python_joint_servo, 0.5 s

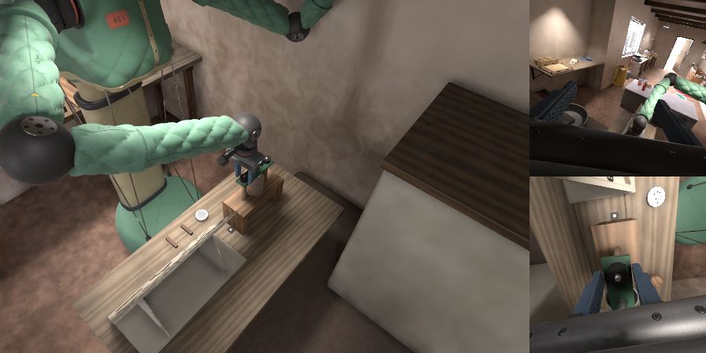R joints 91 31 -114 113 -99 67 170, 656 -40 250, 0 0 -100, -100 -5 0, 40. L joints 47 44 9 108 -70 79 -19, 702 409 855, 41 -91 -7, -91 -42 0, 110. Torso joints 874. Camera 1096 -593 1084, -35 54 -76, 79 60 6
right.servo_j([1.594, 0.545, -1.998, 1.965, -1.727, 1.178, 2.971])
right.gripper.move(0.040)
left.servo_j([0.828, 0.767, 0.158, 1.887, -1.226, 1.371, -0.339])
left.gripper.move(0.110)
torso.move(0.874)

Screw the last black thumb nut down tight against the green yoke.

right.servo_j([1.611, 0.539, -2.018, 1.963, -1.716, 1.163, 2.683])
right.gripper.move(0.048)
